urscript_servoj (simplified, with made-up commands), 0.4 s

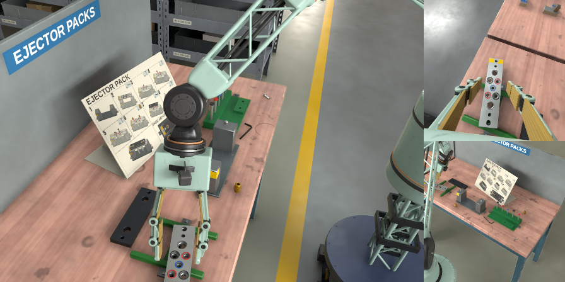R joints 54 58 80 38 39 -97, 705 -720 89, 41 10 -91, 22 -98 0, 78. Torso joints 234. Camera 1184 -546 821, -76 -18 -63, -28 96 6
servoj([0.9508, 1.0066, 1.3925, 0.6663, 0.6813, -1.6850])
rq_move(142)
set_torso([0.234])

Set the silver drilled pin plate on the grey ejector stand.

servoj([0.9498, 1.0421, 1.4044, 0.7067, 0.6388, -1.7388])
rq_move(143)
